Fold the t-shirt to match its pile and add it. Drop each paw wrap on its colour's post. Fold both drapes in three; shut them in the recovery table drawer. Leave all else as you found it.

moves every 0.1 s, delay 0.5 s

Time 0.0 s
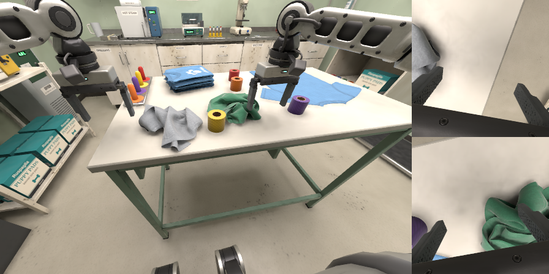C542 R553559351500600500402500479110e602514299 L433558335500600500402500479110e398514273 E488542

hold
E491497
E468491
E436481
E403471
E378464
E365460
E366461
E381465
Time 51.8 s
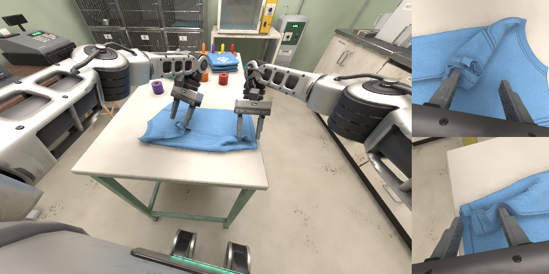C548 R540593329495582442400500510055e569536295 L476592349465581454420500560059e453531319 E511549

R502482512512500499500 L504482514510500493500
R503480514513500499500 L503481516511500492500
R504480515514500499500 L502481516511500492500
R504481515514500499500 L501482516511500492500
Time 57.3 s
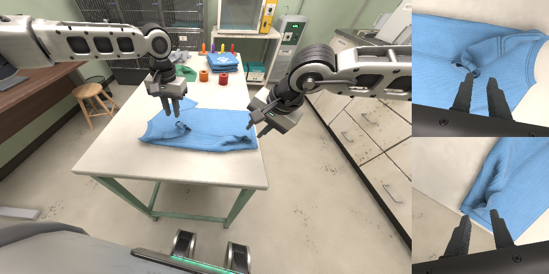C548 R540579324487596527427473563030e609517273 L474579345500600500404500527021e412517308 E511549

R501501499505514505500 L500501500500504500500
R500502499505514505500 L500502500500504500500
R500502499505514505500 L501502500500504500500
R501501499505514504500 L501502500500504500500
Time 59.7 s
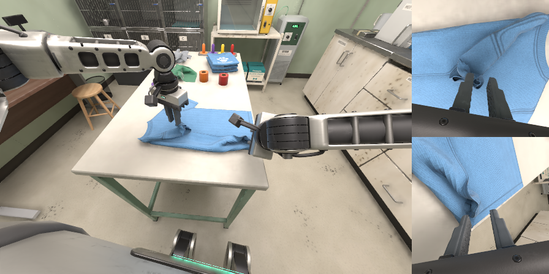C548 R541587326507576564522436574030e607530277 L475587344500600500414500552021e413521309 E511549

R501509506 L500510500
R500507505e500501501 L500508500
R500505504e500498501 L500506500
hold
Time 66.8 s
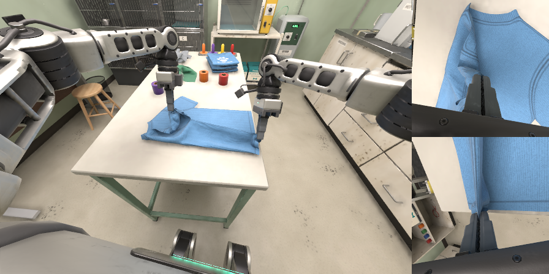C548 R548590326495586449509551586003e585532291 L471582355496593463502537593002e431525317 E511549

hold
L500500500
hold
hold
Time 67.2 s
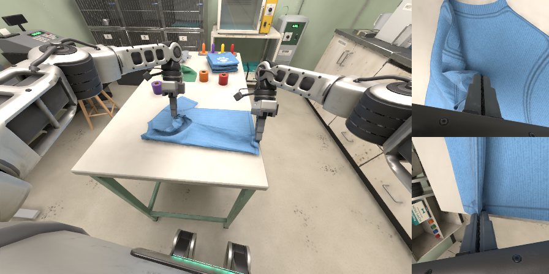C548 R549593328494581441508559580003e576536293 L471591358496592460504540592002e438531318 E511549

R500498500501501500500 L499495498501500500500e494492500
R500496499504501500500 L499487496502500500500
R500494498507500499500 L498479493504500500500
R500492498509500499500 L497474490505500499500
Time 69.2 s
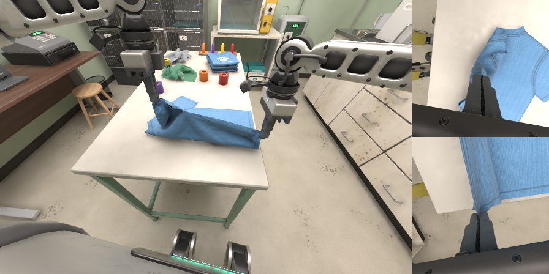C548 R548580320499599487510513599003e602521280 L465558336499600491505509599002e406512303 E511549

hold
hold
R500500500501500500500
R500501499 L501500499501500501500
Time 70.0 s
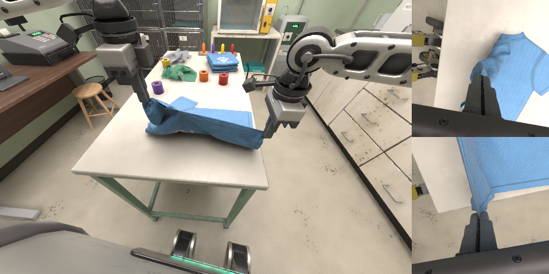C548 R547576317500600500510500600003e607518276 L463552328500600499505501600002e399510297 E511549

R499508492504500500500 L514504489502499511500
R499507493504500500500 L514504490503500510500e524486511
R499505495503500500500 L511502492502500508500
R499503496502500500500 L506501495501500505500
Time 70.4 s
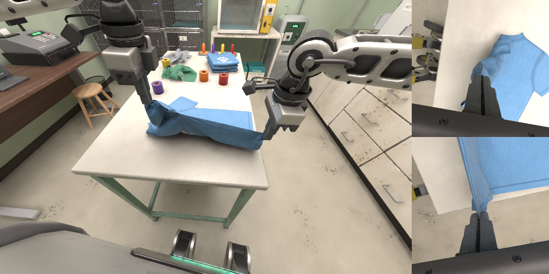C548 R547577316500600502510498599003e607518275 L466553326494600502505499600002e402509299 E511549

L503501498
hold
hold
hold
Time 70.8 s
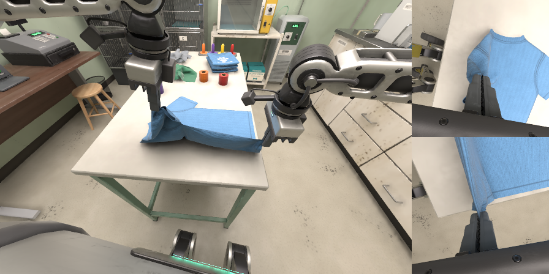C548 R546581313501600508510491599003e609519274 L471555322479597506506495600002e411504304 E511549

R500500500 L499501499500503499500
R500501499 L499503498500507499500
L499504497499511499500
R500502499 L499505497499513498500
R500502498 L498506497499514498500
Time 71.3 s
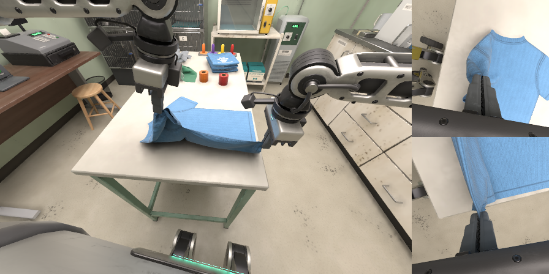C548 R546581312501600510510490599003e610519273 L473555321476597506506495600002e415503305 E511549

R500502498 L498506497499514498500
R500502498 L499506497499514498500
R500502498 L499506497499514498500
R500501498 L498506497499514498500
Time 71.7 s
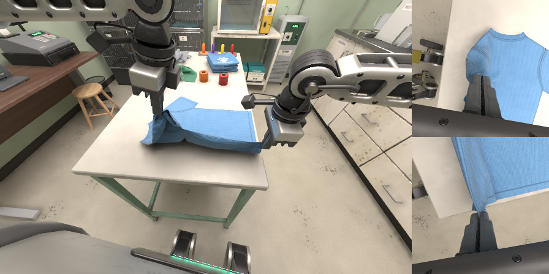C548 R546581312501600510510490599003e610520273 L472556320477597508515496599002e413504305 E511549

R500501498 L498505497498515498500
R500502498 L499505496498515499500
R500502498 L499506496499514498500
R500502498 L499506497499514498500e491502494
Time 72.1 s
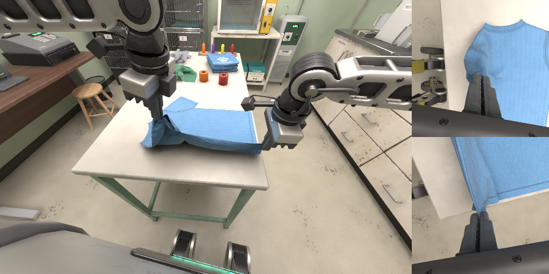C548 R546582311501600510510490599003e610520273 L472559319483598511535496593002e410507304 E511549

R500501498500501500500 L498505498499513498500e492502494
R500501498 L499504498499511499500
R500501499 L499503498499508499500
hold
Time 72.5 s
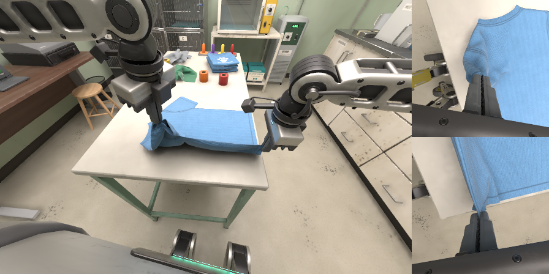C548 R547583310501600510510490599003e610520273 L471561317487599512555497583002e406509302 E511549

hold
hold
R501500503498500500500 L500501505498499500500
R501500506495500501500 L501502511494498501500
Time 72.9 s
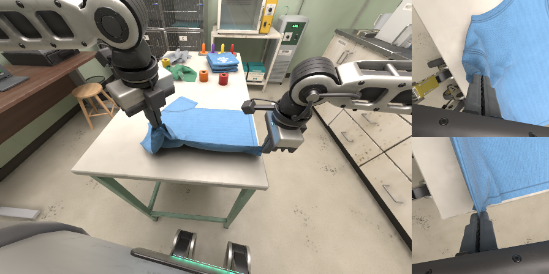C548 R546583309501600510511490599003e610520272 L470563316492599512570497571002e403511300 E511549

R501502509491500501500 L501504517491497501500
R501503511489500501500 L501506520490497502500
R501503512489500501500 L501507521489496502500
R502502511489500501500 L502508520488496501500
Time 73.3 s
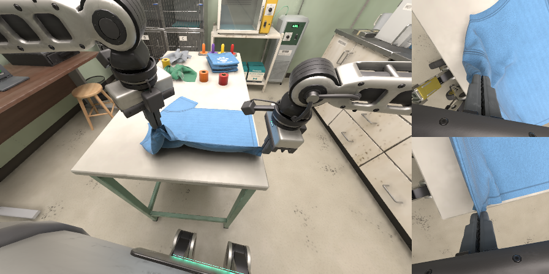C548 R546584309501600509511490599003e610521272 L470563316493599512572496569002e402511300 E511549

R501503510489499501500 L502508519489496501500
R501504510488500501500 L501509518489496502500
R502504510488500501500 L501511518490496503500
R502505509488500501500 L501513518490497502500
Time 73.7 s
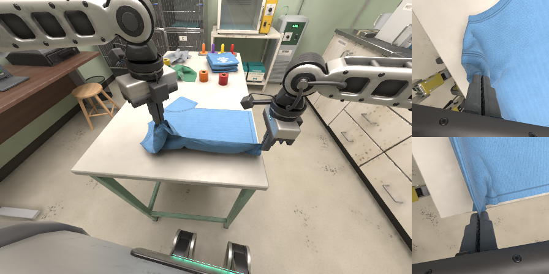C548 R547584313499600497511503599003e608522275 L471565322491600500569506572002e406513303 E511549

R501505509488500501500 L501515517491497502500
R501506509488500501500 L502516515491496503500
R501507508489500501500 L502517514491496503500e522509510
R501508507489500501500 L502518514491496502500e522510509
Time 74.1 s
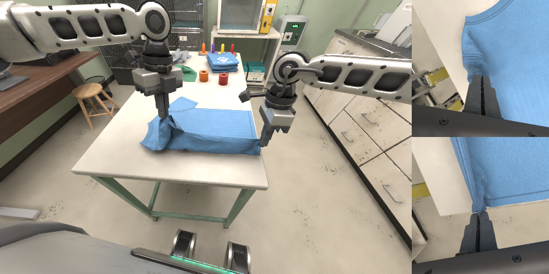C548 R548586317498598480510520597003e602524280 L471569331490598481564521574002e413516308 E511549

R501508506489500501500 L501519513492497502500e522511508
R501508505490500501500 L501520511494498502500
R501510505490500501500 L502520510495498502500
R501510505491500501500 L502520509495498502500
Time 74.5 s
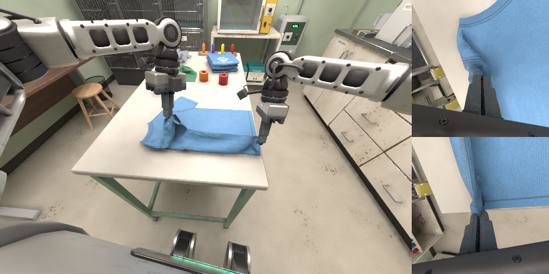C548 R548588321496592462510538592003e595528286 L472575338487593466559534573002e421520313 E511549

R500508504493500500500 L501518507496498502500
R500506502495500500500 L501512504498499502500
L501506501499499501500
R500501500499500500500 L500502500
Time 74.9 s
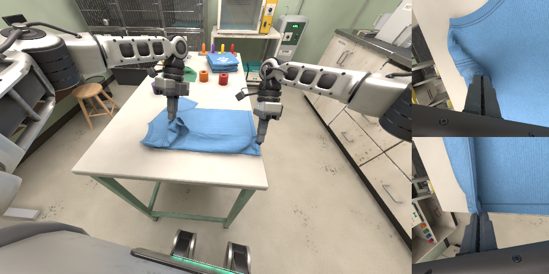C548 R549591324494585448509553584003e586533290 L473583344486588455555545571002e431525317 E511549

hold
hold
hold
R500500500500500500514
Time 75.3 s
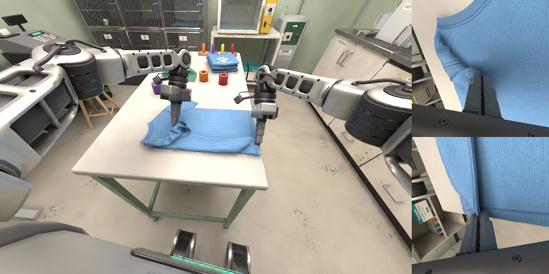C548 R549595326493578438508562578003e577538293 L473591347485585449552551569002e438531318 E511549

hold
hold
hold
hold
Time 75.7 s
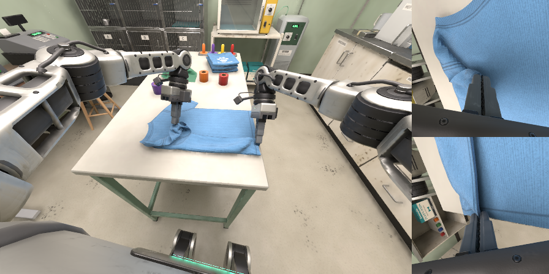C548 R549595326493578438508563577003e576538293 L473591347485585449551551569002e439531318 E511549

hold
R502495505
R504489509
R504485510503500500500
R502483508506500501500
R499483506509501501500
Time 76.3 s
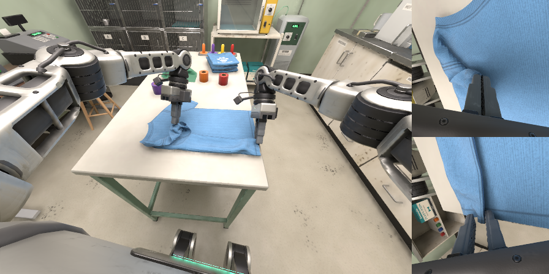C548 R549595326493578438508563577017e576538293 L473591347485585449551551569002e439531318 E511549

R496485503512502502500
R494486502513502502500
R491487502513502502500
R487489502512501502500
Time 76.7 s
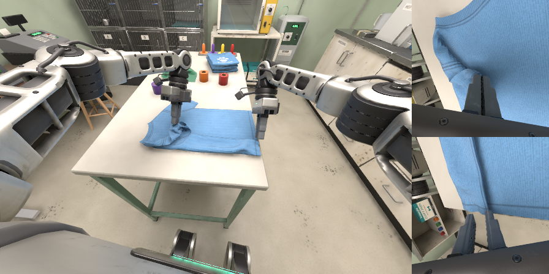C548 R550591329493579439508562578017e574536294 L473591347485585449551551569002e439531318 E511549

R486491501512501502500
R487494500510502501500
R490496500507502501500e506493497
Re502496499
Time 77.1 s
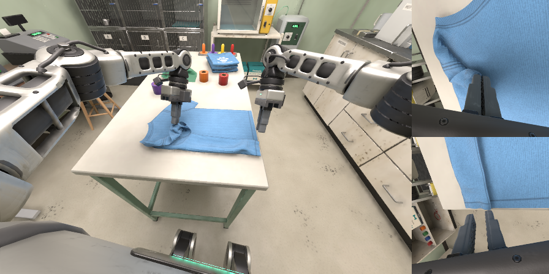C548 R549584330490588453509548587017e584529291 L473591347485585449551551569002e439531318 E511549

R499500500
hold
hold
R491500500502501502493
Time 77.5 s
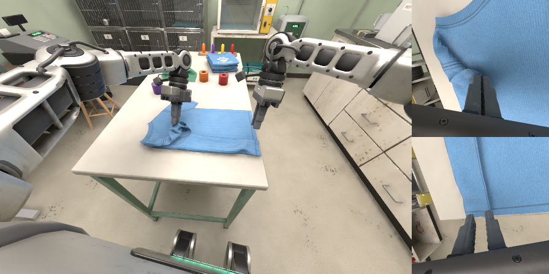C548 R543580331488594469510532594017e590525288 L473591347485585449551551569002e439531318 E511549

R482500499505503505500
R473501498508505507497
R467502497510507508500
R463503497510507509500
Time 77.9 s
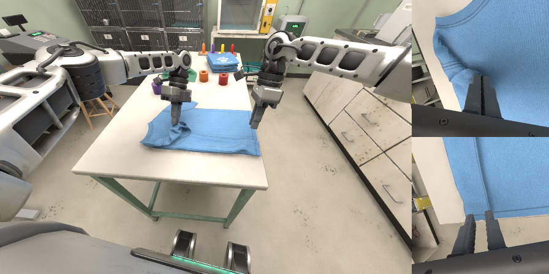C548 R542580331487595472510530595017e591524288 L473591347485585449551551569002e439531318 E511549

R464503498510507510500
R465504499510508510500
R465504499510508510500e502504499
R465506500511507509500e500503500
